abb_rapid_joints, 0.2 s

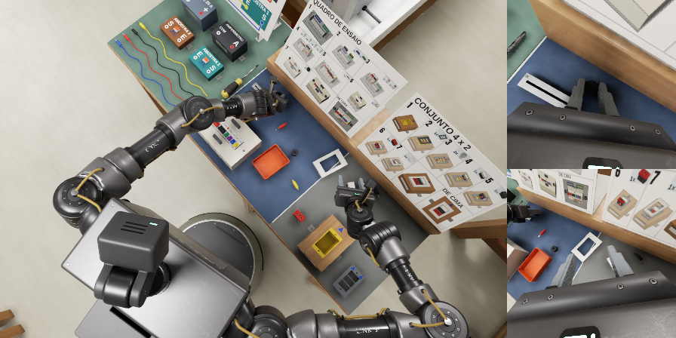R joints 92 59 -119 120 -21 -31 -75, 563 -285 1059, 64 30 -71, 42 -91 0, 58. L joints 72 -2 -123 37 -31 -19 -39, 761 110 883, 64 4 -76, 7 -100 0, 25. Torso joints 882. Base. Camera 218 -131 2184, 17 12 -98, 55 -83 0
T_ROB_R: MoveAbsJ [92.2,59.3,-118.8,119.6,-21.4,-31.2,-74.7], vmax, fine, tool0;
T_ROB_R: g_MoveTo 58.2;
T_ROB_L: MoveAbsJ [71.7,-2.4,-122.8,36.6,-30.8,-19.4,-39.1], vmax, fine, tool0;
T_ROB_L: g_MoveTo 25.3;
Set_torso [881.8];
Set_base [0.0,0.0,0.0];

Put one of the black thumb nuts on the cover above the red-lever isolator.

T_ROB_R: MoveAbsJ [92.3,59.3,-118.8,119.7,-21.4,-31.3,-74.7], vmax, fine, tool0;
T_ROB_L: MoveAbsJ [74.6,-0.4,-121.7,42.3,-33.1,-21.4,-37.6], vmax, fine, tool0;
T_ROB_L: g_MoveTo 13.7;
